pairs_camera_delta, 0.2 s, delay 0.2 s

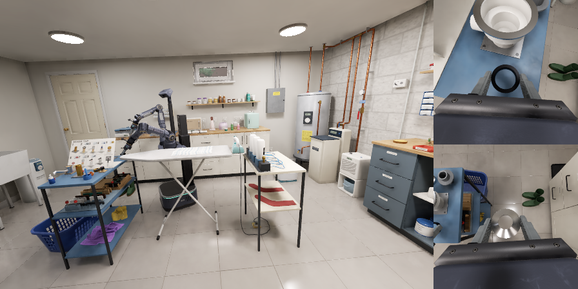R -1129 -156 2223, -47 87 14, -13 -23 96, 57. L -1078 99 1937, -57 82 5, -23 -21 95, 58. Base. Camera 543, -5 -97 -23

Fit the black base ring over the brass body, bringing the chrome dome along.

R: position x=+0 y=+0 z=+0 grip=-5 | L: position x=+52 y=-73 z=-39 rotation rx=+0.5 ry=-5.1 rz=-3.9 grip=-5
